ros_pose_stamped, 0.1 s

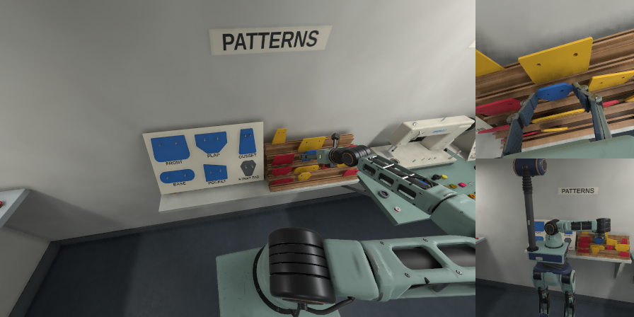R 497 -360 159, 70 0 -72, -1 -100 0, 84. Base. Head -10 48. Camera -2 121 772, 66 -12 -74, -18 -98 0
pose: {position: {x: 0.4975, y: -0.3596, z: 0.1592}, orientation: {x: -0.927, y: 0.003, z: -0.375, w: 0.000}}
gripper: {position: 0.0838}
base: {forward: 0.0000, left: 0.0000, turn_left: 0.000}
head: {pan: -0.176, tilt: 0.837}

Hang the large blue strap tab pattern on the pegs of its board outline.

pose: {position: {x: 0.4975, y: -0.3596, z: 0.1702}, orientation: {x: -0.927, y: 0.003, z: -0.375, w: 0.001}}
gripper: {position: 0.0723}
base: {forward: 0.0000, left: -0.0001, turn_left: 0.000}
